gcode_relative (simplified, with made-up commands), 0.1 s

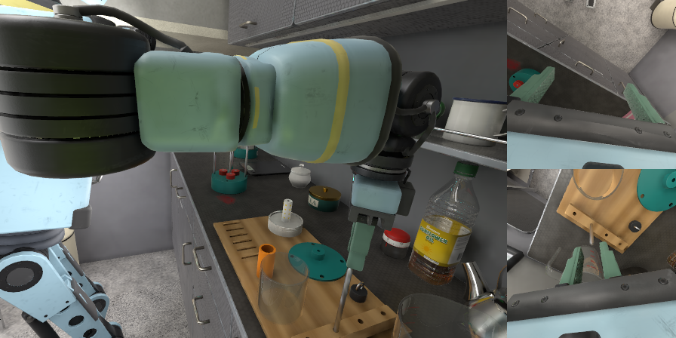R 286 -680 182, 0 1 -100, 88 47 1, 27. L 310 179 288, 0 0 -100, 0 100 0, 110. Base. Camera -44 -810 402, 64 70 -32, 75 -66 8

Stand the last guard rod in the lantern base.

T1 G91 G1 X-0.3 Y-0.3 Z-10.2
